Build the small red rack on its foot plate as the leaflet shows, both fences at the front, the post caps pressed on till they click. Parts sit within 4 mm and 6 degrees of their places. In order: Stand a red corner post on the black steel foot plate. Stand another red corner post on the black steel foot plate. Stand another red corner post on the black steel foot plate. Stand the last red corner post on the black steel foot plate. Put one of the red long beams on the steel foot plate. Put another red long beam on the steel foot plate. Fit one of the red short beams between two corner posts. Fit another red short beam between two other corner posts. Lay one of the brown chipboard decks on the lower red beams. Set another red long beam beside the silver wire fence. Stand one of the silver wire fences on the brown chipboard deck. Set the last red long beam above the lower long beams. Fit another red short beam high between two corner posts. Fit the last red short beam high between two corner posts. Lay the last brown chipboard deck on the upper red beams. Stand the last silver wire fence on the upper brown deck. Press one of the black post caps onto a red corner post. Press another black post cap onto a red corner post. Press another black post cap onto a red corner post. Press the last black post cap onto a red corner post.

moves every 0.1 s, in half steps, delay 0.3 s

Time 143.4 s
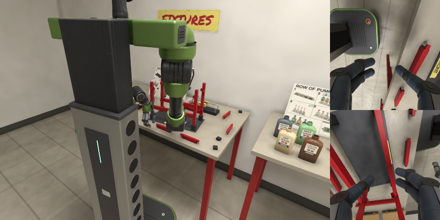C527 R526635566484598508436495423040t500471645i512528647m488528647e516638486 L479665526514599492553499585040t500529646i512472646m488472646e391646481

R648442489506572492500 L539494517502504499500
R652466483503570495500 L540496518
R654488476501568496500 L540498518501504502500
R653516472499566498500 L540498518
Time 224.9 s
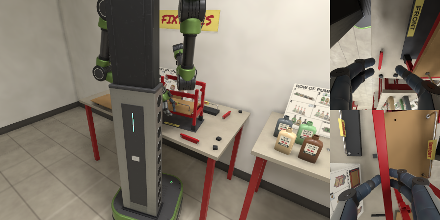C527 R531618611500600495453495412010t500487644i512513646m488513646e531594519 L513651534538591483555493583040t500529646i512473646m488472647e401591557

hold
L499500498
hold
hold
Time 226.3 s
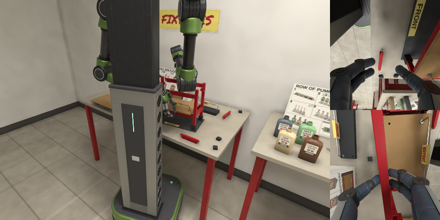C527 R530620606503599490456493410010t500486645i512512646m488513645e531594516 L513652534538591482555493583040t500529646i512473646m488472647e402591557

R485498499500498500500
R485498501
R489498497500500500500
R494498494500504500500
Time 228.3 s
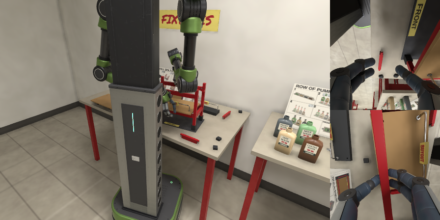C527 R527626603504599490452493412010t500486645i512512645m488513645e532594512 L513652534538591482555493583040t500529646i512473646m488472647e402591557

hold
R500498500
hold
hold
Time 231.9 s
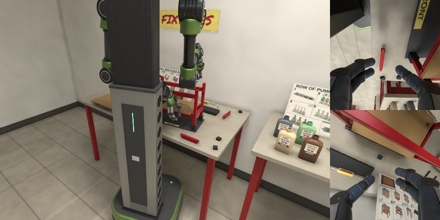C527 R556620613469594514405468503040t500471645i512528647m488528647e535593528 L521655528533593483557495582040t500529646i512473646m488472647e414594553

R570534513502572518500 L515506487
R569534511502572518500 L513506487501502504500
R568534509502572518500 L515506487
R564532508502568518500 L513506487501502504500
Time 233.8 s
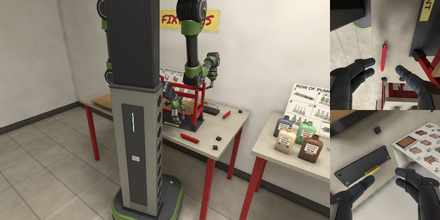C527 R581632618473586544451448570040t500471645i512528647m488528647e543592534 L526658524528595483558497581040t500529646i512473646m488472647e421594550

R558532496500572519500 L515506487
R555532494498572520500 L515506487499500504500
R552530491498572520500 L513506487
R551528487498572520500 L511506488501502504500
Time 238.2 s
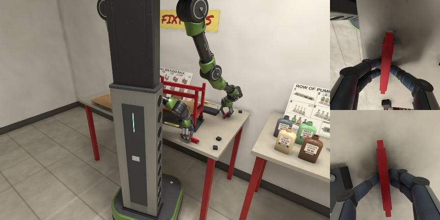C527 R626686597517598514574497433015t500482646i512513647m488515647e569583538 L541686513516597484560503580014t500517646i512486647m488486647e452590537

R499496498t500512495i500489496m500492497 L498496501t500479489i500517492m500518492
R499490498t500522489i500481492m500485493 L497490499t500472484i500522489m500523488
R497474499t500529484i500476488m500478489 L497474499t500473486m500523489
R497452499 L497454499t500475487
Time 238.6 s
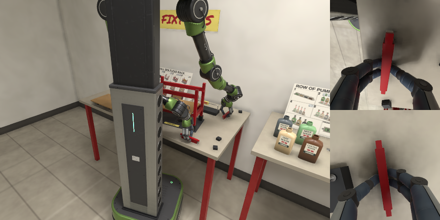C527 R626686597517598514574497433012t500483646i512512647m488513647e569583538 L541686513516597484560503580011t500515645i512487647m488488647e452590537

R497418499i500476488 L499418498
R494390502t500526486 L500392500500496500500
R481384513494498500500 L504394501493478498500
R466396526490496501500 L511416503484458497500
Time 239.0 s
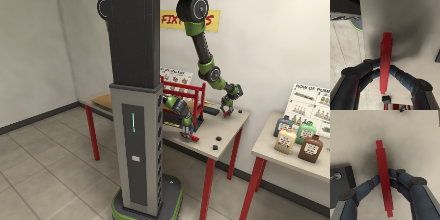C527 R626680597517598514574497433010t500485645i512512647m488513647e565586536 L541680513516597484560503580010t500514644i512487646m488488647e448591539

R453416537486496503500 L516442503479442494500
R449430542484496503500 L520458504477434493500
R443440544482496502500 L523466505476432491500
R442444547482494502500 L523470505476430491500
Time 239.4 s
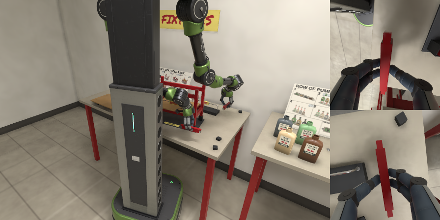C527 R622663600516598511575495435010t500485645i512512647m488513647e558589534 L543665513521596481544508589010t500514644i512487646m488488647e445592540

R438446548482494502500 L523474505476430491500
R436448549484494501500 L522476503476430491500
R434450549483496499500 L522478503477432493500
R434452547483496499500 L523480505477432493500
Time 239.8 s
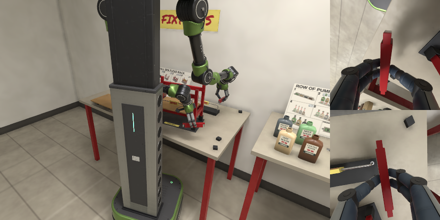C527 R613654608515599501577489437010t500485645i512512647m488513647e556588537 L547660514533592479508520598010t500514644i512487646m488488647e447592540

R432450548483496499500 L525480504479430492500
R430452549481496500500 L525478504479430492500
R427452547481496500500 L527476504479430492500
R425452548483496499500 L525476506477430495500
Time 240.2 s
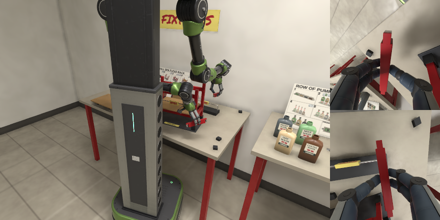C527 R603647615515598492579483441010t500485645i512512647m488513647e554587542 L551657515545587482472533590010t500514644i512487646m488488647e451591539

R425454546483496499500 L527476506477430495500
R428456543485496499500 L525478506479434494500
R447468530489496499500 L516484505484452497500
R468480517t500526487m500478489
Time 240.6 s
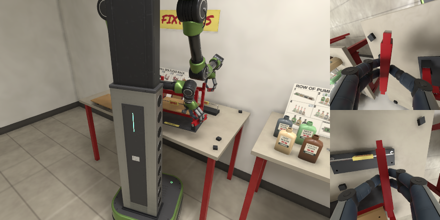C527 R591639623516597482580477445010t500485645i512512647m488513647e552585549 L556653516554584491442544568010t500514644i512487646m488488647e456589538

L502494499
R494496500 Lt500476488i500522489m500524488
hold
hold
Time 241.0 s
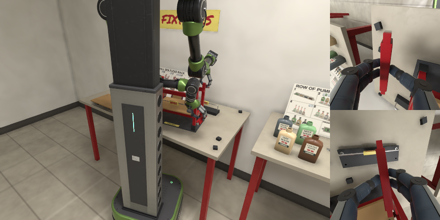C527 R585635627517596478581474447010t500485645i512512647m488512647e551584553 L559651517556583497430549552010t500514644i512487646m488488647e458588537

R473484513496498499500 L507490502493478498500
R448470528491498497500 L516482505486454496500
R428458538486496496500 L524474509482438496500
R421456541486496496500 L525472513480432496500
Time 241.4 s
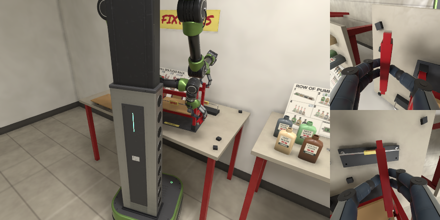C527 R584635627516596477581474447010t500485645i512512647m488512647e551584554 L559651517556583498429550549010t500514644i512487646m488488647e459588537

R418454540486496496500 L527470512478430497500
R416454540486496496500 L527470512476430497500
R416454538486496496500 L527468512477430499500
R416454538486496496500 L528468514477430499500
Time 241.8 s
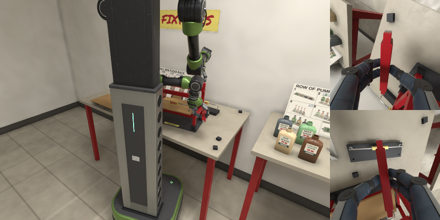C527 R573629634519594471581468452009t500485645i512512647m488512647e548581561 L564647519557582509418555516010t500514644i512487646m488488647e464586536

R415454537486496496500 L528466514477430499500
R415454535488498496500 L526466515477430499500
R412454533488498496500 L527464516477430501500
R414456533488496496500 L525464517477430501500
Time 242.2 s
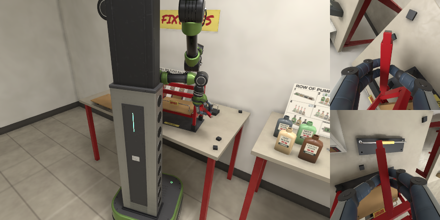C527 R560622640522591464582463456009t500485645i512512647m488512647e543576569 L568642522552583520420555476010t500514644i512487646m488488647e470583536

R413456531488496496500t500525487i500475487m500477488 L523464518477430501500
R413456531490496495500 L521466520477430501500
R413456529490496495500 L520464523478430503500
R413456529492496496500 L518464523478430503500
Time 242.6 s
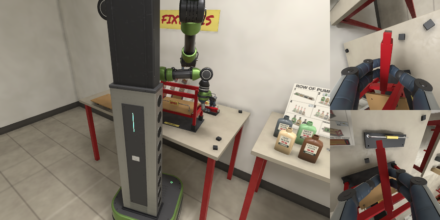C527 R546615645525587458582458461009t500485645i512512647m488512647e538571577 L573637525541587528437550440010t500514644i512487646m488488647e476579537

R414456526492496496500 L516464524478430503500
R413456525492496496500 L513466525476430504500
R413456523492498494500 L512464530477430506500
R415456522492498494500 L508466531477430506500
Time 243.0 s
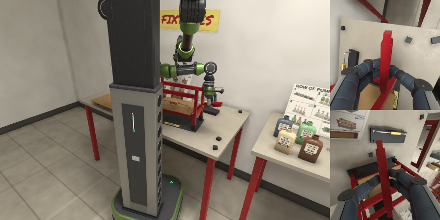C527 R533608650528584454581454465009t500485645i512511647m488512646e531564584 L576631529528591531465540415010t500514644i512487646m488488647e481576539

R414458520494496496500 L505466534477430506500
R413458518494496496500 L501468535477430508500
R412460514 L500468538477430508500
R411460512497498497500 L498468539477430508500
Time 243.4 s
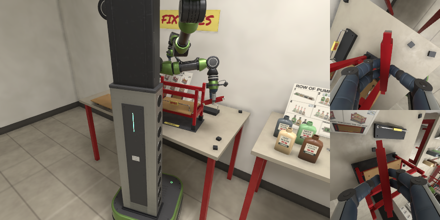C527 R520601654531581451580450468009t500485645i512511647m488512646e524556590 L577626534513595527500527404010t500514644i512487646m488488647e484574543

R413462510499496496500 L497470541475430508500
R411464506501496496500 L494470544476430510500
R413466504501496496500 L490472547474432511500
R410466500503498495500 L489472550475432513500
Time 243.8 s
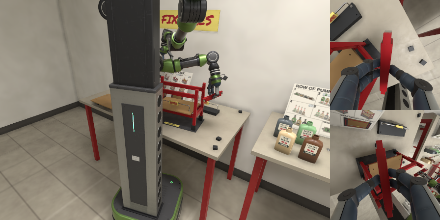C527 R506595657534579450580447471009t500485645i512511647m488512646e516547595 L577622540500599517537516408010t500514644i512487646m488488647e485574547

R406468495503496497500 L486476553475432513500
R404470490505496496500 L485478556475434513500
R405474487508496497500 L473492558477440512500
R415478484 L464508558478450511500
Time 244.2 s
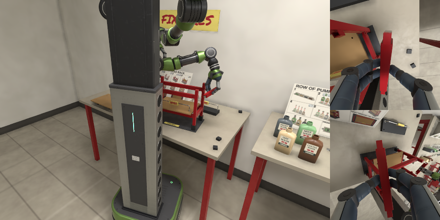C527 R492590657537579451579445472009t500485645i512511647m488512646e508540597 L576617548490599500568507427010t500514644i512487646m488488647e484574553

R439484489506498498500 L459524547486468509500t500477489i500523489m500525487
L460532532
R488496496 L472526518
hold
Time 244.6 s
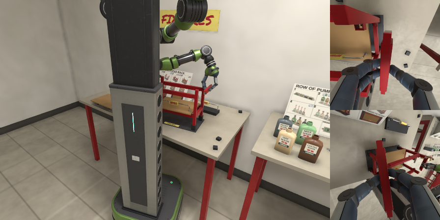C527 R478586656539580454579445472009t500485645i512511647m488512646e500537596 L571618557486598484586504450010t500514644i512487646m488488647e480577558

hold
hold
hold
hold
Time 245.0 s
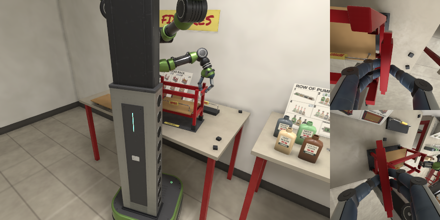C527 R477586656540580455579445472009t500485645i512511647m488512646e499537595 L567621559485597483588505452010t500514644i512488646m488488647e477579559

R499498496 L499498498500498500500
L499498498500500500500
L499500503501504502500
L498500507501510504500
L497500509501512504500
Rt500524488m500477487 L492498509501514504500
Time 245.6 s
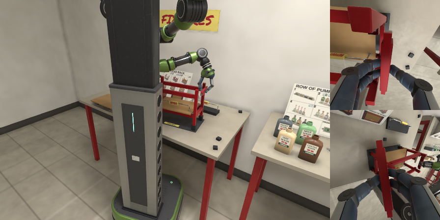C527 R476586656540580455579445472009t500485645i512511647m488512646e499537595 L567621560485597483587505452010t500514644i512488646m488488647e477579559

L489498506501512502500
L487498504501512502500
L485500501500512500500
L486500496500510500500
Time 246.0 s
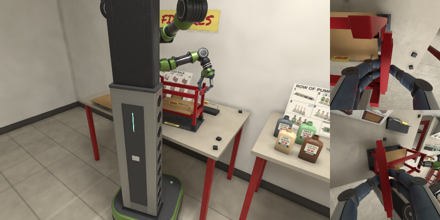C527 R477586656540580455579445472009t500485645i512511647m488512646e499537595 L566621561482597485584507446010t500514644i512488646m488488647e478578560

L487498492500508500500
L488498489
L491498490500500500500
L492500494500494500500
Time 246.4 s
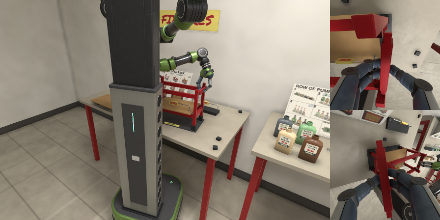C527 R476586656540580455579445472009t500485645i512511647m488512646e499537595 L564621561481597486580507441010t500514644i512488646m488488647e477578560

L489500499502486499500
L486500503502480499500
L485500505504478499500
L489504504505482496500
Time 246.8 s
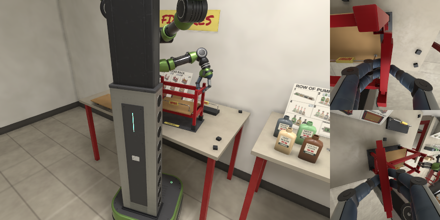C527 R477586656540580455579445472009t500485645i512511647m488512646e499537595 L563621561481597486582507443010t500514644i512488646m488488647e476580559

L494508502509490495500
L498512501
L503510503
L503512503
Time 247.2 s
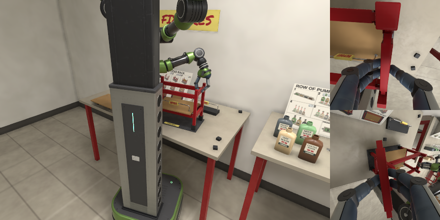C527 R476586656540580455579445472009t500485645i512511647m488512646e499537595 L561622562484598486587507452010t500514644i512488646m488488647e472582558

L501512504500500500500
L500514500496500501500
L499514498495500504500
L499514498495500504500
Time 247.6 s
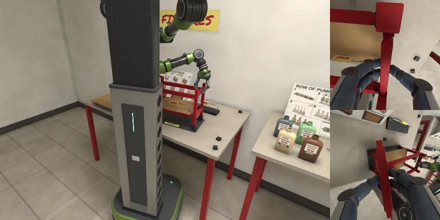C527 R477586656540580455579445472009t500485645i512511647m488512646e499537595 L562624562485598488587507452010t500514644i512488646m488488647e471582558

L499514498495500504500
L499512498494500502500
hold
hold
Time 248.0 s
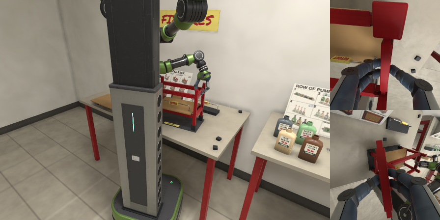C527 R476586656540580455579445472009t500485645i512511647m488512646e499537595 L561626562483597485587508452010t500514644i512488646m488488647e472582559

hold
L501500497
hold
hold
L499500498
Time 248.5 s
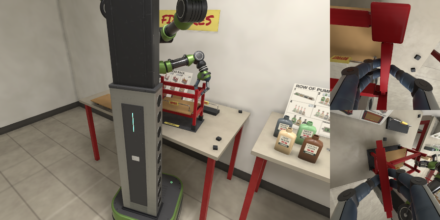C527 R476586656540580455579445472009t500485645i512511647m488512646e499537595 L562626562483597483587507452010t500514644i512488646m488488646e473581559

hold
L499498498
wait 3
L499504496t500485494i500515493m500517492
L499506496t500496499i500504499m500504499
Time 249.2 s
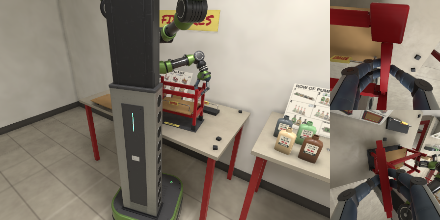C527 R476586656540580455579445472009t500485645i512511647m488512646e499537595 L562626562483597483587507452010t500515644i512488646m488488647e473581559

L497508497t500501500i500499500m500499500
Lt500502500i500498500m500498500
L497506497t500503500i500497500m500497500
L499498498t500505500i500493500m500493500
L499482498t500515500i500485500m500484500
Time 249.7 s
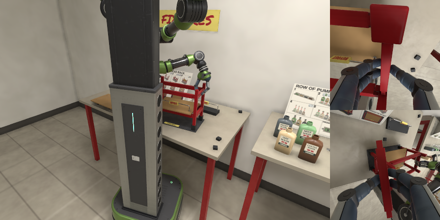C527 R476586656540580455579445472009t500485645i512511647m488512646e499537595 L562627562483597483587507452013t500517645i512486647m488487647e472582559

L499462498t500522501i500479500m500478500
L499434498t500526501i500474500m500474500
R497494497 L499412504499500498500t500527500i500473500m500473500
R481474500506498498500 L495408542492500488500t500521499i500477499m500477499
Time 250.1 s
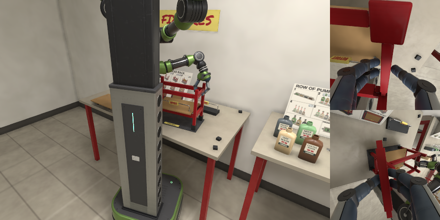C527 R477586656540580455579445472009t500485645i512511647m488512646e499537595 L561626562483597483587507452033t500527645i512476647m488476647e472582559

R463450502514496497500 L489416588484500478500t500512499i500485499
R453438503520496498500i500475486m500477488 L479438627477500470500m500493499
R452436501523496499500 L469462647475500464500
R460444494523498501500 L460492652477500461500i500499500
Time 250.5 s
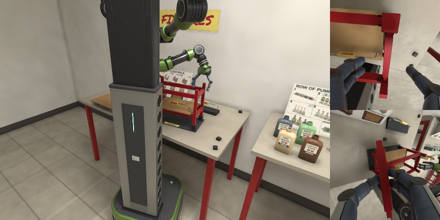C527 R475584656540580456579445471009t500485645i512511647m488512646e498536595 L561613566487597481587503452093t500556646i512447647m488446647e473581563

R468452487524498503500 L453516650479496463500
R479462480525498504500 L443542641482494464500
R486466471525498506500 L435560629484490465500
R494474464526498508500 L424578614487488466500
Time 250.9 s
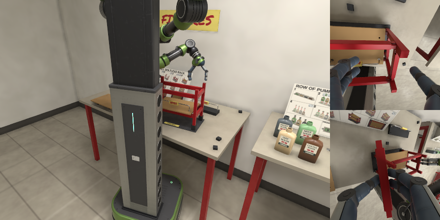C527 R468575657541585467579449466009t500485645i512511647m488512646e494540592 L557608589505595469586479453100t500559645i512442646m488442646e466582573

R501480458528498510500 L414588602487486468500
R507488451527498512500 L406596590490484470500
R511496446527498512500 L400598580491482472500
R517506437525498513500 L392598569491480473500
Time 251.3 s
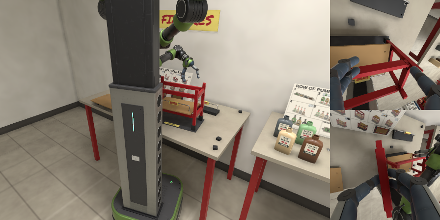C527 R465570653538591481581458460009t500485645i512511647m488512646e494550586 L547617609525588461582459460100t500559645i512442646m488442646e455585578

R524518431523498511500 L386594563494478477500
R529534423521498512500 L375586556496476480500
R533552415519498513500 L370576552499476484500
R535574408517498513500 L363568545501476489500
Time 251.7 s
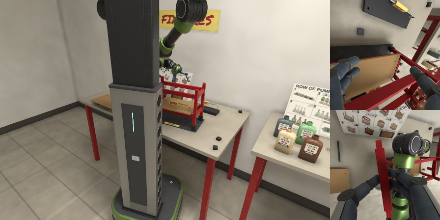C527 R467570645531595496584470455009t500485645i512511646m488512646e498564576 L531633623543580459577444471100t500559645i512442646m488442646e445587579

R535592402515498512500 L361560540502478493500
R530608399513500513500 L365550532502478499500
R524618399512500511500 L371542524502482506500
R514626403510502511500 L382534518502484512500
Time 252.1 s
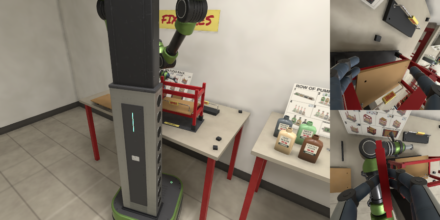C527 R472579632524597507587482454009t500485645i512511646m488512646e506579560 L510645632556575465575436482100t500559645i512442646m488442646e436590577

R510630408509502510500 L391528515503488516500
R514630415507502508500 L408522509502492518500
R522622425506500506500 L427514507502494518500
R530598444 L454508502501498515500
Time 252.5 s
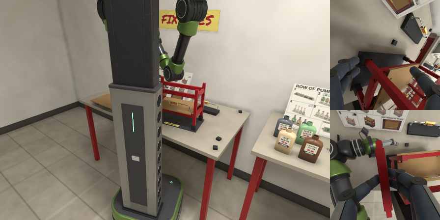C527 R475598617518597513588490453009t500485645i512511646m488512646e518591536 L489652636558577471578438489100t500559645i512442646m488442646e430591574

R531570460
R524540477
L497500499501500502500
hold
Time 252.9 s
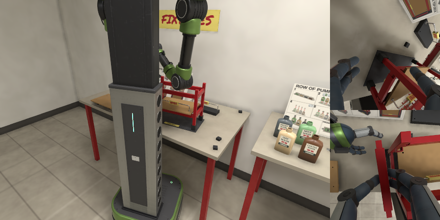C527 R478617606515598516588495452009t500485645i512511646m488512646e528594520 L478655638552581474583445491100t500559645i512442646m488442646e428591572

hold
L499498498
hold
hold
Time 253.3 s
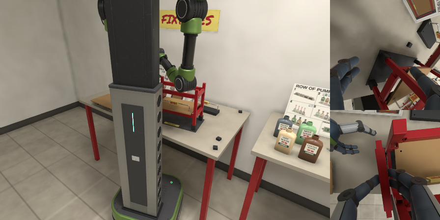C527 R480621604515598517588495452009t500485645i512511646m488512646e530594517 L477655638551582474584446491100t500559645i512442646m488442646e428591572

hold
R503500497 L503498497
hold
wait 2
R501498497
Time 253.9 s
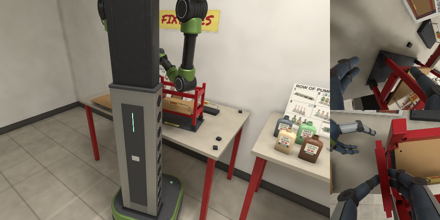C527 R480621604515598516588495452009t500485645i512511646m488512646e530594517 L477655638551582474584446491100t500559645i512442646m488442646e428591572

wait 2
R504498499503500501500
R508498499504498501500
R511498501506498500500
R513498500506496500500
R514498497504494501500
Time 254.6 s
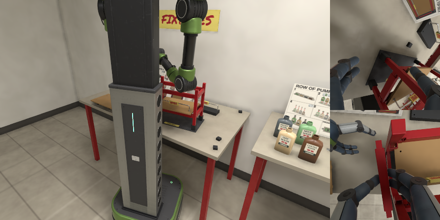C527 R481621604514597517588495452009t500485645i512511646m488512646e530594516 L477655638551582474584446491100t500559645i512442646m488442646e428591572

R515498493503490501500
R513500489503490501500
R513500489500488500500
R511498488500490500500
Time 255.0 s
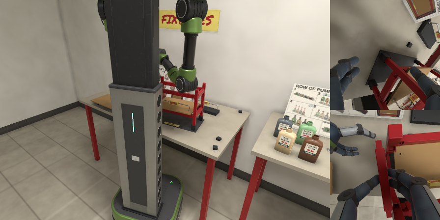C527 R483621604514597520589497455009t500485645i512511646m488512646e531595514 L477655638551582474584446491100t500559645i512442646m488442646e428591572

R504498486500492500500
R501498483500494500500
R499500484500498500500
R500500487500504500500
